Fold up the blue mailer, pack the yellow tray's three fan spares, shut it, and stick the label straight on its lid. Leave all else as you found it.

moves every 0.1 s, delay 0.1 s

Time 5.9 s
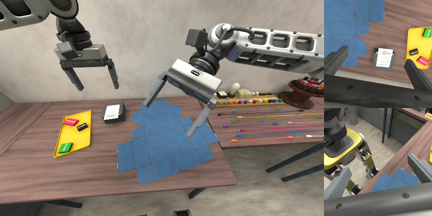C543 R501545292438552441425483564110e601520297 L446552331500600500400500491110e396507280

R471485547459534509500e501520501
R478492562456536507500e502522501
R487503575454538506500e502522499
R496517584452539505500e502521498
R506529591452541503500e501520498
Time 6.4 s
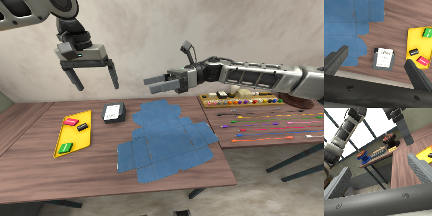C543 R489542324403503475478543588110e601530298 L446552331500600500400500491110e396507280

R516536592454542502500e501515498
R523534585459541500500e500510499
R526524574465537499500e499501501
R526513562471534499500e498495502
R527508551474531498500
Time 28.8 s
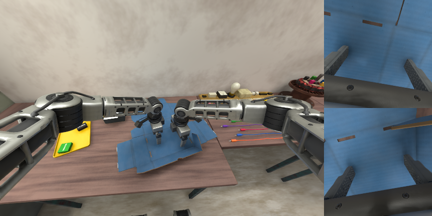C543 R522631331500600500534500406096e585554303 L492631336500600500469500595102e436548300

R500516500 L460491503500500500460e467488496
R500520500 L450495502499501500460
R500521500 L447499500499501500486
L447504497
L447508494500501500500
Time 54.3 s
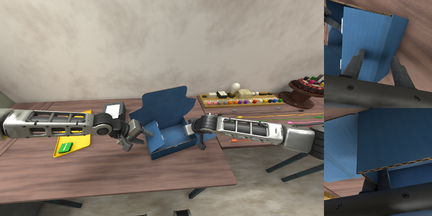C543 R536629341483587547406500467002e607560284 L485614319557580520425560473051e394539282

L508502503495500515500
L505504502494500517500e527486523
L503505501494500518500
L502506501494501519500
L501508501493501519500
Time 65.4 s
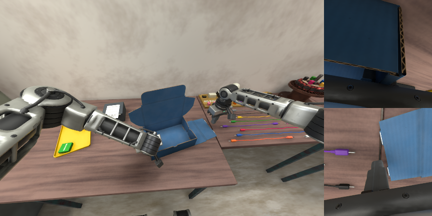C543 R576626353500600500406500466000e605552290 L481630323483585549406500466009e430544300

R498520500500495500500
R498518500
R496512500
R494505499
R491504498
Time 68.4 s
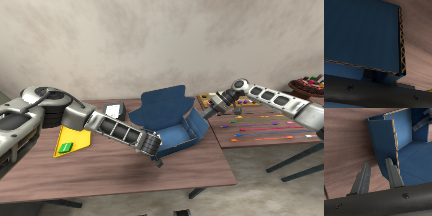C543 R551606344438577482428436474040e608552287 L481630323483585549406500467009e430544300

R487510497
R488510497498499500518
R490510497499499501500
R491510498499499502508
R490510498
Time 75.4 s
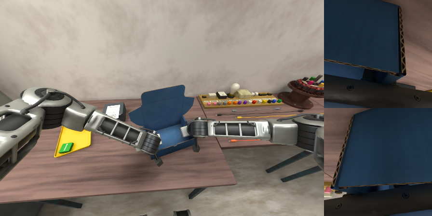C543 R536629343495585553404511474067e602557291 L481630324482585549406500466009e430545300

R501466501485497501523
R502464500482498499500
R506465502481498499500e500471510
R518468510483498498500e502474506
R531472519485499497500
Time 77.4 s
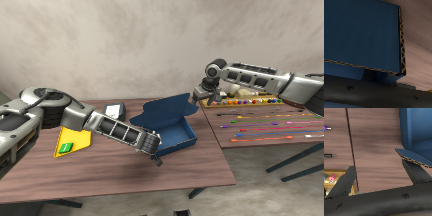C543 R550597354498599514406502467089e603537297 L481630324484585550406501467009e429545300

R471499485513499506500
R468498496512499505500
R466499504510499505500
R468500512507500503500
R473500517
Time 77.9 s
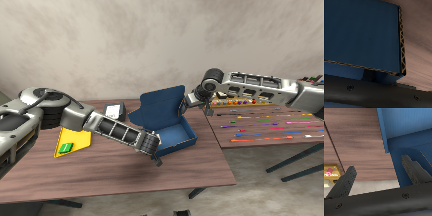C543 R535596352490594533405502468089e602539297 L481630324484585550406501467009e429545300

R479501518
R485502516500499500500
R492502510
hold
R499502503
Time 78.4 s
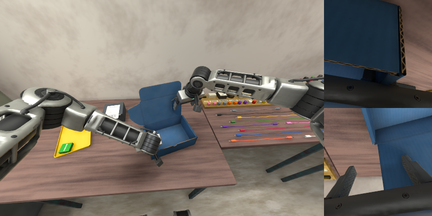C543 R529596357490594534406502467090e596540301 L481630324483585549406500466009e430545300

hold
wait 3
R501502500
R508501490e510496494
R515501480e520495487
R519500474498501499500
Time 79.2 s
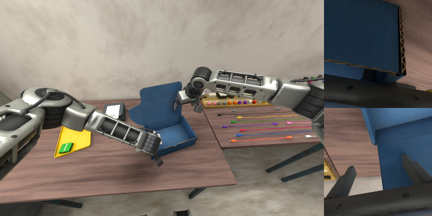C543 R531596354490594534406502467090e600539298 L481630324483585549406500466009e430545300

R520501473495500498500
R520500473491500497500
R520500475489500497500
R512500485492500498500
hold
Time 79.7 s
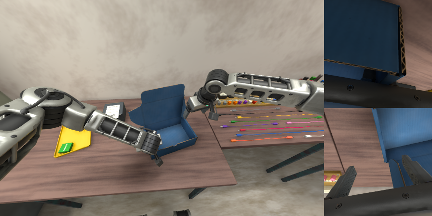C543 R541595340494597523406501467090e608537292 L481630324483585549406500466009e430545300

R500502501499500499500
hold
hold
hold
R501496504499494499460 L500509500499500500531
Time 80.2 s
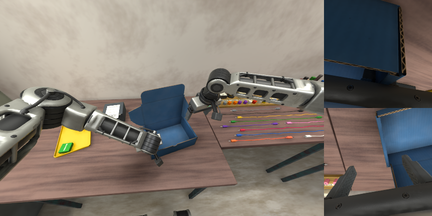C543 R542595339494598521406502467090e607537292 L481630324483585549406500466009e430545300

R502491507499488498500 L501499499498500499500
R503488508499485498500 L502482498493500497500e491483501
R503486506499485498500 L502463498488500495529e483470500
R503486506499485498500 L501454496485500494500e480466498
R502488507499485498500 L496456494484500494500
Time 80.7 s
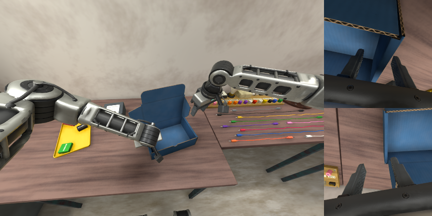C543 R543590341493598518416504447050e607534292 L482620322487592537406500466069e424535299

R502489506499485498500 L482468489483500494500
R503488506499485498500 L466480484483500494500
R503488506499485498500 L454490483484499495500
R502488506499485498500 L448496486487497496500e452494469
R503488507499485498500 L446500495492493498500
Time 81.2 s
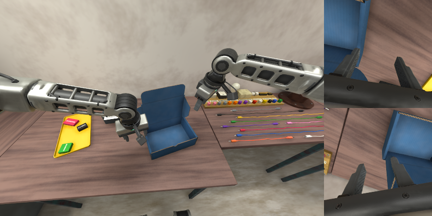C543 R544584344492599514432505427050e606532293 L469607316496599511406500466069e406528291

R503488506499485498500 L445501505497490501500
R503488506499486498500 L446502515501488503500
R502488506499486498500 L447503521504486505500
R502488507499485498500 L448504523505485506500e486498484
R503488507499485498500 L449504524506485506500e490498487
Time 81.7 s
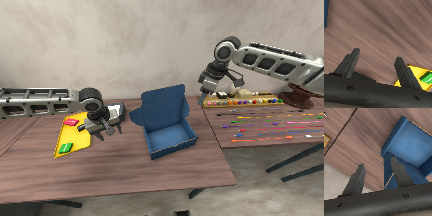C543 R546577348492599510455506411050e604529295 L440607320494600506414498449069e389528277

R503488506500485498500e496491503 L449503524506485505500e491499488
R503488506499485498500e496491503 L449502524506485505500
R503486507499485498500e494490504 L448502524506485506500
R503490506499485498500 L449505523506485506500
R502488506500485498500 L449503524506485505500
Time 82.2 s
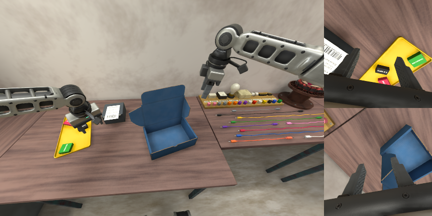C543 R547570351493600506482505402050e602525297 L412608333481597513432497427069e384527271

R502487506499486498500 L449501524506485505500e501502502
R503488506499486498500 L449503524506485506500e504502506
R503488507499485498500 L449504524506485506500e507504510
R503488506499485498500 L449504524506486505500
R502487506499485498500 L450503524506486505500
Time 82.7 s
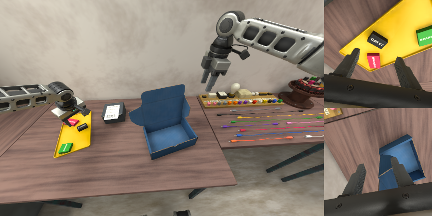C543 R549563355495600503510504401050e598522299 L384610345468593516456500410069e385530272

R503488506499485497500 L450503524507485506500
R503489506500486498500 L453503523506486505500
R502493504500492499500 L471502515504492503500
L491500506
L500500501
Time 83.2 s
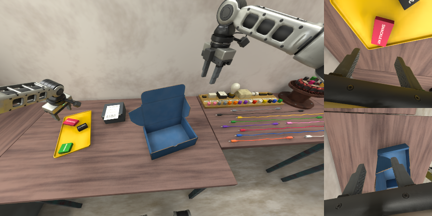C543 R550557357498600501533502406050e594519301 L360611356457589515478506403069e393536280

R500500499500500500500
hold
hold
L501500500
R500500499
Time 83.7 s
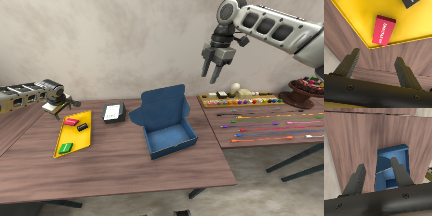C543 R550557357498600501533502406050e594519301 L360611356456588516478507403069e393537280

hold
hold
hold
L500513500
L499526501
R500500500 L499533501
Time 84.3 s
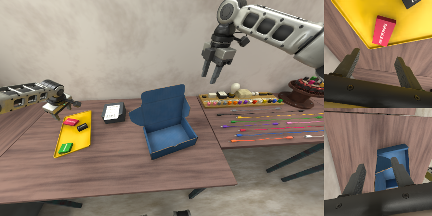C543 R550557357498600501533502406050e594519301 L360613356456588516478507403069e393538281

L499531501
L500524500
L500517500
L500514500
L500513500
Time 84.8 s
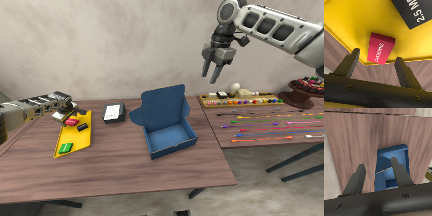C543 R550557357498600501533502406050e595519301 L360627356456588516478507403069e400548284

L501508501
hold
L500501500
L500501500500500500497
hold
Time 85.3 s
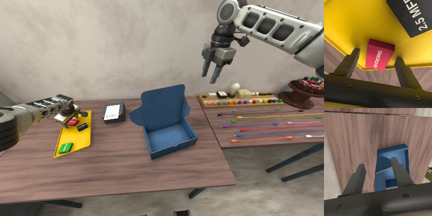C543 R550557357498600501533502406050e594519301 L360630356456588516478506403069e402551285

hold
L500501500500501500497
hold
L500501500500500500497
hold
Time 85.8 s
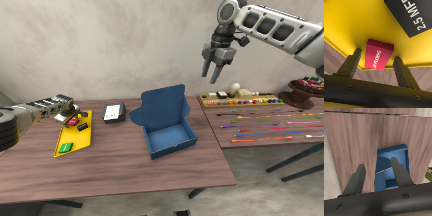C543 R550557357498600501533502406050e594519301 L360630356456588516477506403060e402550285

L500501500500500500497
hold
L500501500500500500497
hold
L500501500501500500497
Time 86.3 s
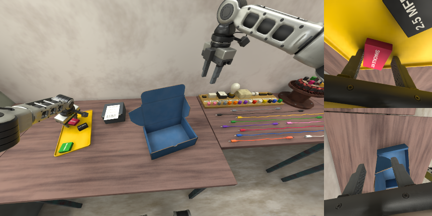C543 R550557357498600501533502406050e594519301 L360630356456588516477506403054e402551285

hold
L500501500500500499497
hold
L500501500500500500497
hold
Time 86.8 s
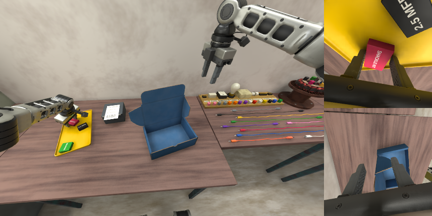C543 R550557357498600501533502406050e594519301 L360630356456588516477506403045e402550285

L499501500500500500497
hold
L500501500500499500497
hold
L500501500500500500497
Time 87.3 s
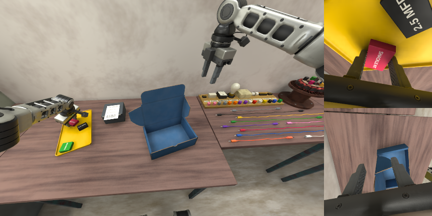C543 R550557357498600501533502406050e594519301 L360630356456588516478506403043e402551285

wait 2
L500491500e494488500
L500479500e486479496
L499461500e479471490
L503450499500501500500e476466485
L515452493500505500500e473463480
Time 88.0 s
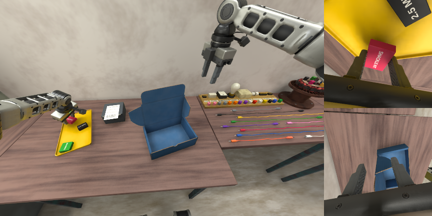C543 R550557357498600501533502406050e595519301 L360622356456588516477506403043e397543283

L529464486499508500500e475467476
Re500500500 L541480480499512500500e479477477
L549493477498514499500
L552500476498515499500
L552501477498515500500
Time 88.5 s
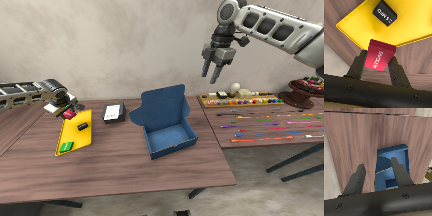C543 R550557357498600501533502406050e594519301 L377606349459589522461505408043e385529272

L552501476498515500500
L552501476498515499500e498494496
L553501476498515499500
L553501476498515500500
L552500476498515500500
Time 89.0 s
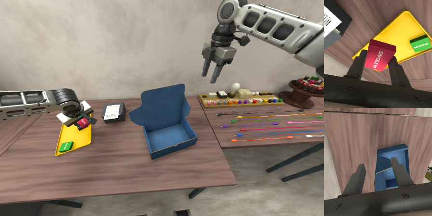C543 R550557357498600501533502406050e594519301 L405605336467589530437503422043e382526268

L551501476498515500500
L552501476498515499500e511499515
L552500477498515499500e515499519
L551500477498514500500e516500521
L551501476498514500500e521502524
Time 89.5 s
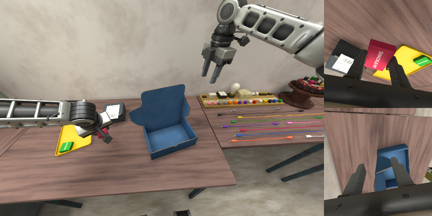C543 R550557357498600501533502406050e594519301 L433606323476590535418501443043e387526274

L553500479499514499500e527501527
L554500484499513499500
L554500494499510500500
L555500503499506500500
L555500512499503500500e549505528
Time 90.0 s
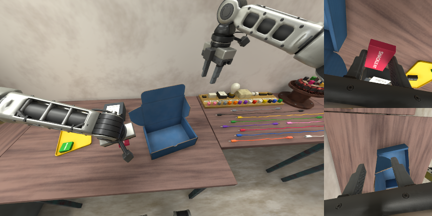C543 R550557357498600501533502406050e595519301 L464606315485591538407500464043e408529293

L554500518e549505523
L553500521e549506518
L553500521e550505514
L553500521e550505510
L552500521e550506506
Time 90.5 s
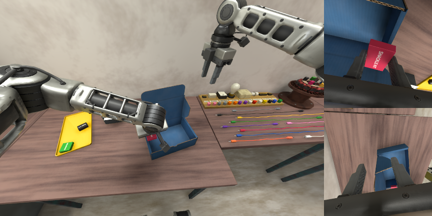C543 R550557357498600501533502406050e594519301 L493606324486592537406499466043e436532302

L551501521
L548506519
L531523513
L512540506
L501548502e510525494
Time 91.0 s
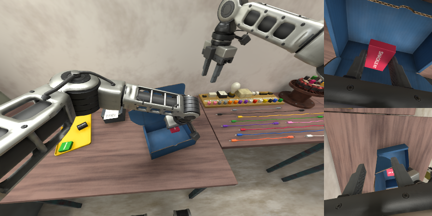C543 R550556357498600501533502406050e594518301 L515611333486592537406499465043e456540301

L499547501
L499535500
L499523499501500499514
L499510500
L499503500500500500500
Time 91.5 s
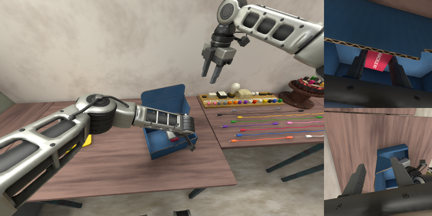C543 R550557357498600501533502406050e594519301 L515630333486592538406500466056e459549299

hold
hold
hold
L500481501
L500461501
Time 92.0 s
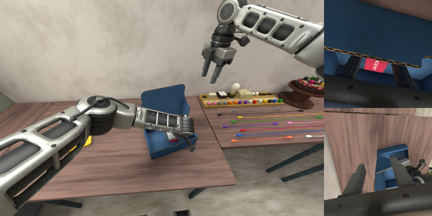C543 R550557357498600501533502406050e594519301 L515631333486592538406500466057e459550299

L500451500e491468508
L497453498499500500497
L486462495497500499500
L472475490494500498500
L460488485492500497500
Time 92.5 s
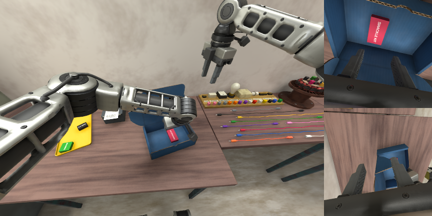C543 R550557357498600501533502406050e594519301 L509607331488593534406501466054e447535303

L453496481490500497500
L450500480490500497500e444495492
L450501480490500497500e446496488
L450502480489500497500e448497484
L450501480489500497500e447498479
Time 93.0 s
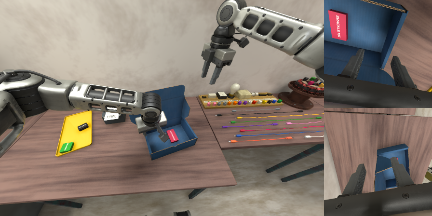C543 R550558357498600501533502406050e595519301 L483606321494598517406500466054e418533298

L450499482490500497500e450498475
L449501483490502497500e452498471
L448502491491506498500e458497470
L448502500493510498500e464497470
L451503508496514499500
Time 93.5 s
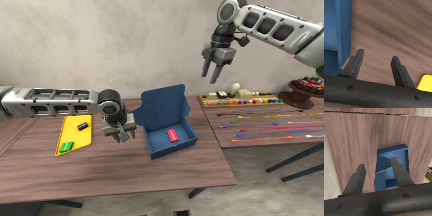C543 R550557357498600501533502406050e595519301 L456607314500600501403501474054e394532282

L455504514499517500500
L458503518500519501500
L459503520500519501500
L459503520500519500500
L460504519500519500500
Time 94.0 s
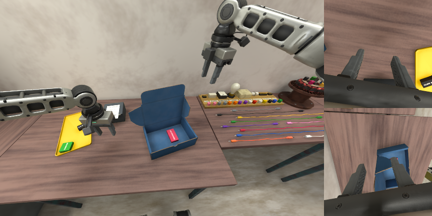C543 R550557357498600501533502406050e595519301 L435608322500600500400500503054e387532274

L460504519500519501500e496497495
L460503519500519501500
L459502520500519500500
L459503519500519500500
L460504519501519500500
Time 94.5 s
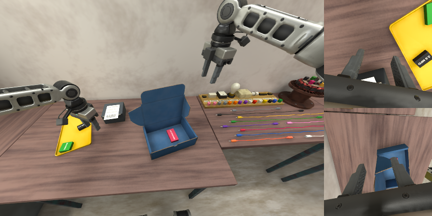C543 R550557357498600501533502406050e594519301 L413610333500600499407501537054e384532271

L460504520501519500500
L460503520500519501500
L460503519500519501500
L460503519500519500500
L462503518501518500500
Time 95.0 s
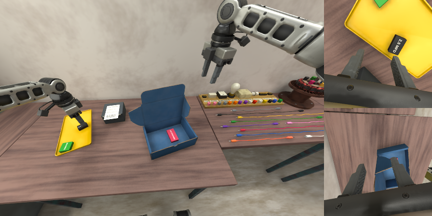C543 R550557357498600501533502406050e594519301 L391611343500600499425501566054e387535274

L477502512501512501500
L492501504
hold
hold
hold
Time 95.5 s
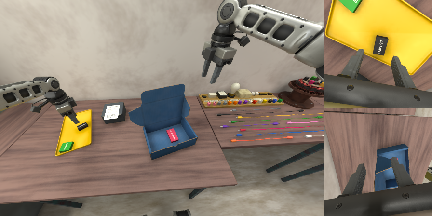C543 R550557357498600501533502406050e594519301 L383612347499600500435500576054e390537278

hold
L499513501500499500503
L499526503e511511509
L500533503500499500500
L500530503500499500500
L500524501
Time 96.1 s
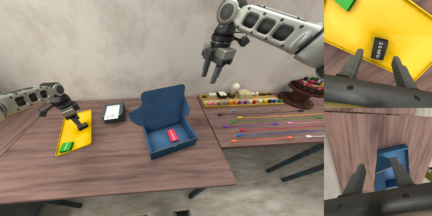C543 R550557357498600501533502406050e595519301 L383621348499600500434500575057e394542281

L500517500
L500514500
L499513500
L500508500
hold
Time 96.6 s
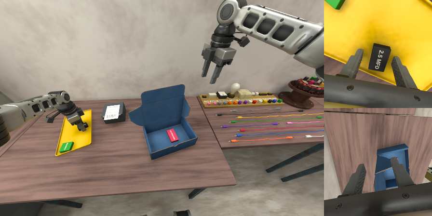C543 R550557357498600501533502406050e595519301 L382632348500600499434500575057e400549284

L500500500
L499500500500500500497
hold
L500500500500500500497
hold
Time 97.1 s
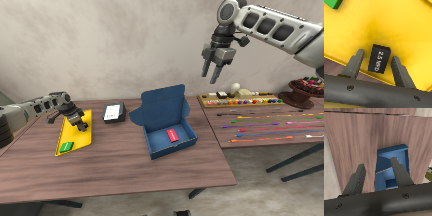C543 R550557357498600501533502406050e595519301 L382632348500600499434500575051e400549284

L500500500500499500497
hold
L500500500500500500497
hold
L500500500500500500497
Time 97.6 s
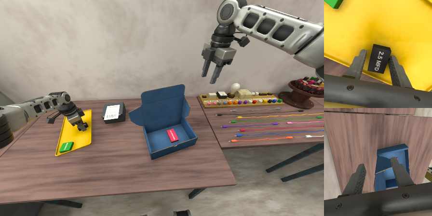C543 R550557357498600501533502406050e595519301 L382632348500600499434500575045e400549284

hold
L500500500500500500497
hold
L500500500500500500497
hold
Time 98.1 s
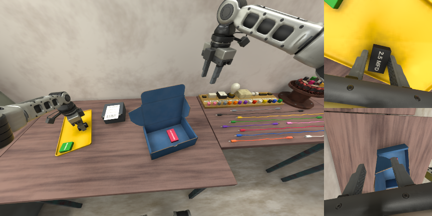C543 R550557357498600501533502406050e595519301 L382632348500600499434500575036e400549284

L500500500500500500497
hold
L500500500500500500497
hold
L500500500500500500497
hold
hold
L500500500500500500497
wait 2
L500491500
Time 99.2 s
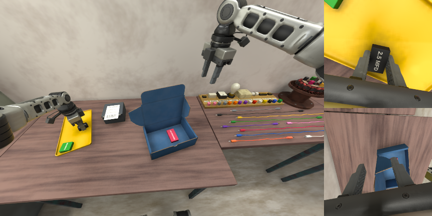C543 R550557357498600501533502406050e595519301 L382632348500600499434500575031e400549284

L500479500
L500463500
L502452499500499500500e481469490
L511450494500495500500
L523458488500490500500
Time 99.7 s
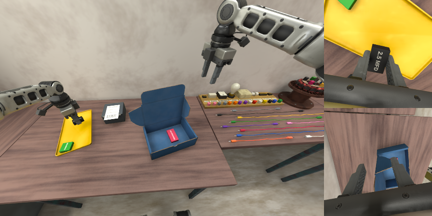C543 R550557357498600501533502406050e595519301 L384613347499600500431500573031e391537278

L533476484500486500500
L540491481500482499500
L543499479499481499500
L543500479499480500500
L544500479499480500500e497494496
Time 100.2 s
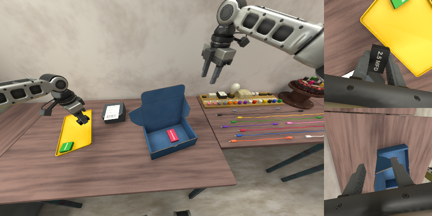C543 R550557357498600501533502406050e595519301 L403606338500600500414500551031e385532272

L543500479500480499500e499495499
L543500479500481499500e501497502
L543500479500481500500
L543500479500480500500
L543500479500480499500
